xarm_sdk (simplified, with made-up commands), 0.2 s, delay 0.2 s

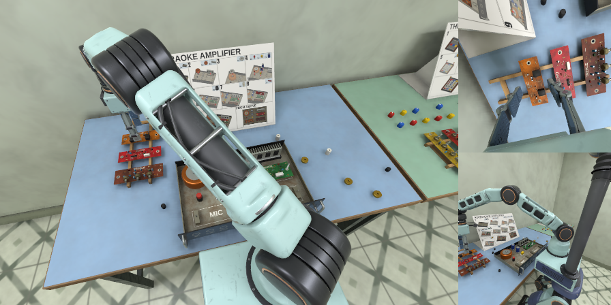R 580 344 64, 0 0 -100, -100 0 0, 65. Base. Camera -9 120 644, 58 -12 -81, -21 -98 0
arm.set_servo_cartesian([579.9, 343.7, 64.2, 179.9, 0.1, -90.0])
arm.set_gripper_position(400)
base.move(0.0, 0.0, 0.0)

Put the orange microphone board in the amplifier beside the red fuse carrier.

arm.set_servo_cartesian([579.9, 343.8, 41.5, 179.9, 0.1, -90.0])
base.move(-0.1, -0.3, 0.0)
